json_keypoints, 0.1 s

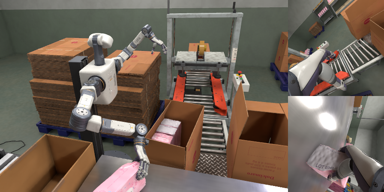R 429 -626 271, -46 -65 -61, 85 -52 -8, 64, tips 14 3 126, 20 80 125, 4 84 125, -13 84 122, -27 85 109. L 401 480 571, 0 0 -100, -100 0 0, 96, tips 15 12 123, 21 -106 124, 4 -106 125, -13 -107 122, -28 -104 102. Base. Camera 676 -1439 1143, -19 87 -45, 98 20 -4
{"right": {"points": [483.8, -547.8, 343.9, 393.2, -603.7, 274.3, 465.1, -647.5, 267.1], "thumb": [13.8, 2.6, 126.2], "index": [20.4, 79.9, 124.9], "middle": [3.6, 84.3, 124.8], "ring": [-12.9, 84.3, 121.7], "little": [-27.3, 85.2, 109.1]}, "left": {"points": [400.7, 480.6, 690.6, 342.8, 480.5, 570.6, 458.8, 480.4, 570.6], "thumb": [15.0, 12.0, 123.1], "index": [21.1, -105.6, 124.2], "middle": [4.0, -106.2, 125.3], "ring": [-12.6, -106.9, 121.5], "little": [-28.2, -104.4, 102.2]}, "base": [0.0, 0.0, 0.000]}

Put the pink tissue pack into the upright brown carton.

{"right": {"points": [482.4, -549.3, 341.7, 417.3, -620.7, 269.6, 437.1, -632.9, 267.5], "thumb": [17.8, 47.8, 118.9], "index": [20.5, 57.8, 121.0], "middle": [4.5, 70.3, 122.6], "ring": [-12.9, 78.4, 121.7], "little": [-27.3, 80.2, 109.1]}, "left": {"points": [400.8, 479.7, 691.2, 342.9, 479.7, 571.2, 458.9, 479.6, 571.2]}}
